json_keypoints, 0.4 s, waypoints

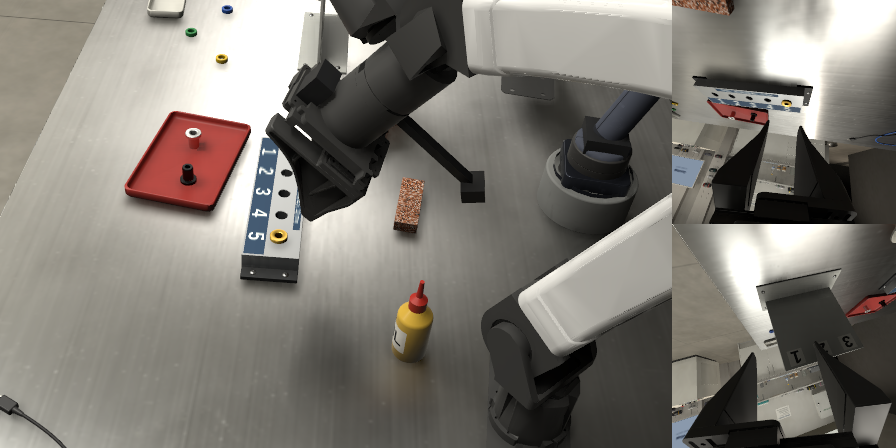R 309 -327 970, 63 31 -71, -29 94 15, 75. L 275 158 936, 60 -9 -79, 9 99 -4, 37. Camera 196 746 1455, 8 -73 -68, -98 -17 7
{"right": {"points": [233.8, -364.2, 1056.0, 323.2, -371.8, 963.2, 295.4, -282.1, 977.7]}, "left": {"points": [202.6, 168.9, 1031.3, 277.4, 186.7, 934.8, 272.1, 130.0, 937.1]}}

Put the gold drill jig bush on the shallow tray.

{"left": {"points": [233.5, 162.0, 992.0, 306.8, 183.3, 895.6, 302.2, 129.5, 895.3]}}
